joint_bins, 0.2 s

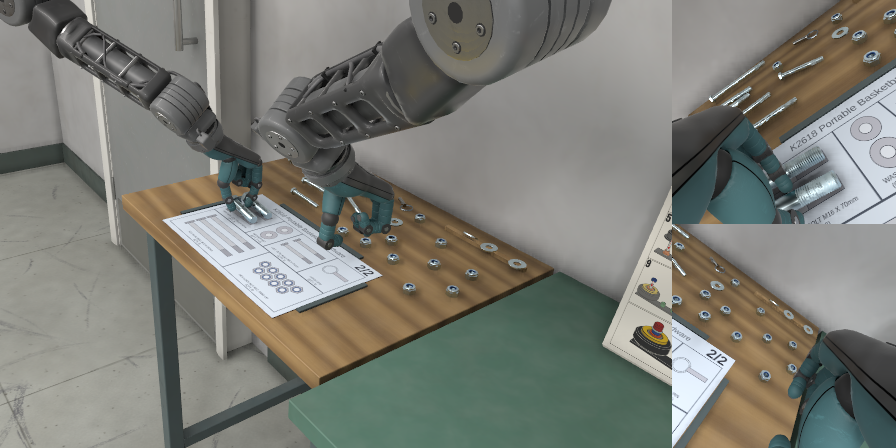R joints 11 74 -88 136 -27 -64 100, 213 -236 128, 0 0 -100, 100 3 0, 22, tips 16 21 106, 17 73 108, 6 43 74, -10 40 66. L joints -11 40 -60 112 -30 -61 83, 250 134 27, 0 0 -100, -100 -3 0, 10, tips 14 -28 124, 16 -61 125, 7 -45 63, -10 -43 55. Torso joints 532. Base. Camera -296 -847 568, 55 70 -46, 80 -59 5

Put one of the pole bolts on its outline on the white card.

128 128 128 128 128 128 128 61 128 128 128 128 128 128 128 128 128 128 128 128 131 134 133 138 139 125 120 29 128 127 128 127 127 128 128 128 129 128 128 129 128 128 128 128
